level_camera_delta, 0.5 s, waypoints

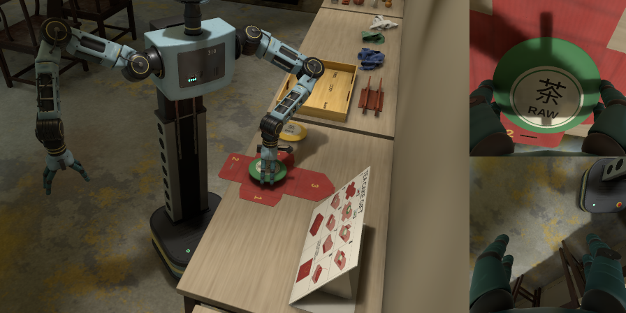R -555 997 1080, 0 100 0, 85 0 53, 112, tips 19 -66 131, 19 66 131, -19 66 131, -19 -66 131. L 159 1122 1303, 0 100 0, -10 0 -100, 112, tips 19 78 123, 19 -81 122, -19 -81 122, -19 79 123. Base. Camera 1157, 1 63 78, 100 -2 0

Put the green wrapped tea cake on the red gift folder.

R500500500500500500500 L503500505t499473509i500552512m500544512r500456511 B500500500
